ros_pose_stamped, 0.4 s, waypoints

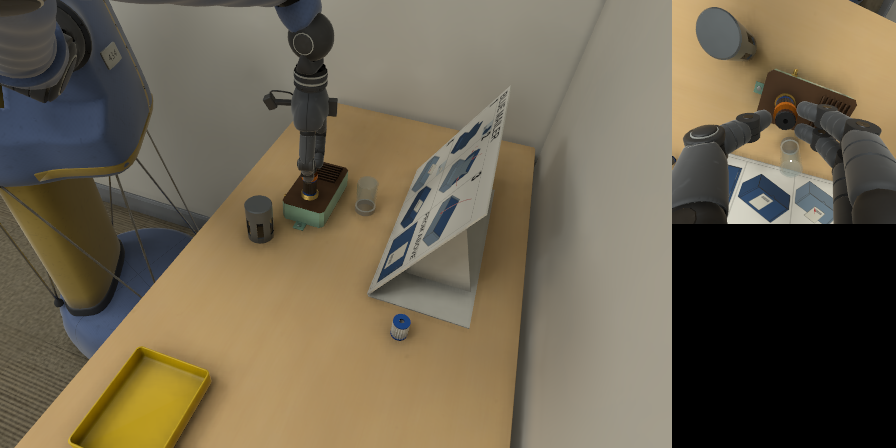R 584 -364 126, 0 0 -100, 19 98 0, 30, tips 0 -27 176, 15 25 178, -15 25 178. Base. Camera 524 -1115 686, 12 71 -69, 99 -12 5
pose: {position: {x: 0.5844, y: -0.3638, z: 0.1255}, orientation: {x: -0.097, y: -0.995, z: 0.002, w: 0.001}}
gripper: {position: 0.0295}
thumb: {thumb_x: 0.0000, thumb_y: -0.0269, thumb_z: 0.1761}
index: {index_x: 0.0152, index_y: 0.0250, index_z: 0.1778}
middle: {middle_x: -0.0152, middle_y: 0.0252, middle_z: 0.1780}
base: {forward: 0.0000, left: 0.0000, turn_left: 0.000}

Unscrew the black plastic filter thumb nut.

pose: {position: {x: 0.5815, y: -0.3625, z: 0.1257}, orientation: {x: -0.462, y: -0.887, z: 0.001, w: 0.000}}
gripper: {position: 0.0292}
thumb: {thumb_x: 0.0000, thumb_y: -0.0270, thumb_z: 0.1761}
index: {index_x: 0.0152, index_y: 0.0251, index_z: 0.1777}
middle: {middle_x: -0.0152, middle_y: 0.0253, middle_z: 0.1780}
base: {forward: 0.0001, left: 0.0000, turn_left: 0.000}
